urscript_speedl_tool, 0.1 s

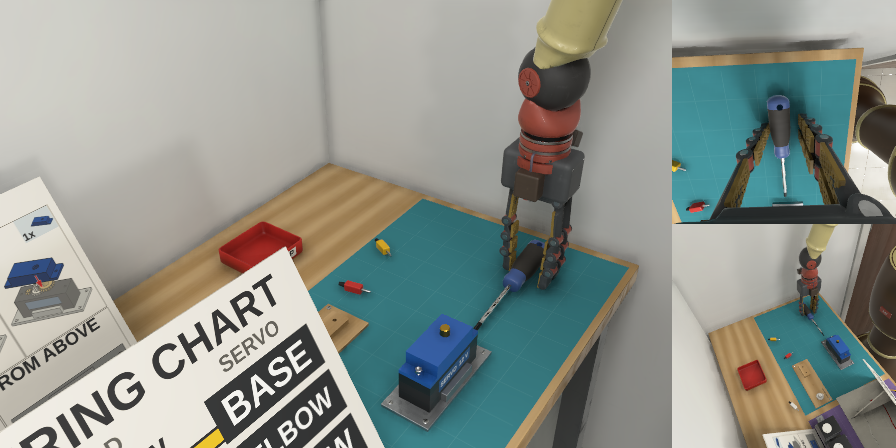R 243 588 773, 0 100 0, 78 0 -62, 46. Camera 613, -3 55 84, 100 5 0

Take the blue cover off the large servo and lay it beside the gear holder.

speedl(in_tool([0.006, -0.003, -0.119, 0.00, 0.00, 0.00]), a=5)
rq_move(166)
